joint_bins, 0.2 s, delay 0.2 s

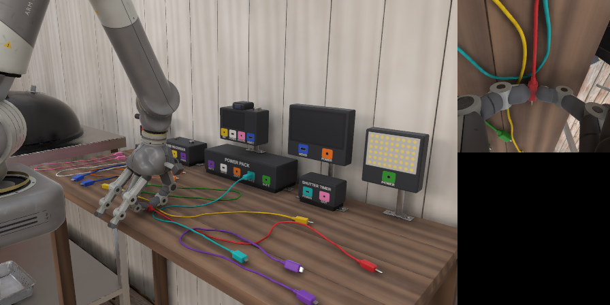R joints 32 16 26 138 -9 37 161, 386 -13 11, -7 14 -99, -100 -3 7, 6, tips 0 -17 157, 30 115 165, 0 13 159, -30 115 165. Torso joints 718. Base. Camera -116 -783 392, 70 67 -25, 69 -72 0

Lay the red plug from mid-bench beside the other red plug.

129 124 128 127 129 134 125 0 128 128 128 128 125 130 128 128 128 128 124 131 128 128 128 128
